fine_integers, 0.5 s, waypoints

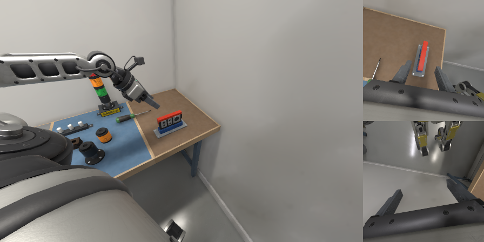R 236 -155 327, 0 0 -100, 0 100 0, 110. L 389 387 194, 56 -24 -80, -40 -92 0, 59. Base. Head 35 42. Camera 109 48 467, 61 43 -67, 57 -82 0
23582,-15456,32679,17,31413,-8,11000,38869,38672,19369,28000,-5860,9446,5872,0,0,0,6112,7317

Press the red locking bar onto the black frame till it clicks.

done
